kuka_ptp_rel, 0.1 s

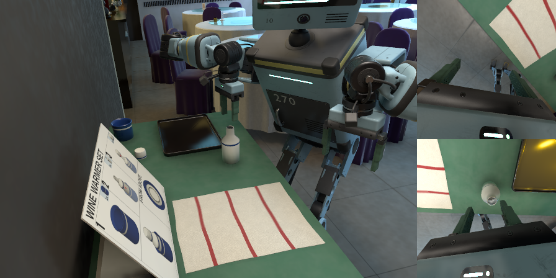R joints 137 34 -88 124 -71 92 -72, 373 -107 197, -1 -1 -100, -29 -96 1, 59. L joints 114 66 -61 119 99 -112 55, 421 329 210, 1 0 -100, 0 -100 0, 110. Torso joints 370. Base. Camera 1119 570 621, -61 -65 -46, -71 71 -6

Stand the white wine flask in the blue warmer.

R: PTP_REL {A1 -1.12, A2 0.54, A3 -0.65, A4 1.44, A5 -1.46, A6 -0.77, A7 0.67}
